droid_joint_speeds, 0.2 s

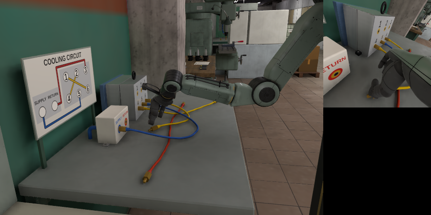R joints -74 26 79 -36 -82 90, 373 601 865, 7 34 -94, 98 -20 0, 27, tips 22 24 129, 22 88 130, 8 53 90, -14 48 80. Torso joints 661. Base. Camera -711 792 1277, 93 -21 -30, -23 -97 -3

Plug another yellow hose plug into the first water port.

[0.03, -0.14, 0.23, 0.16, 0.16, -0.39, 0.76, 0.000, 0.000, 0.000, 0.000, 0.000, 0.000, 0.000, 0.000, 0.000, 0.000, 0.000, 0.000, 0.000, 0.000, 0.000, 0.00]
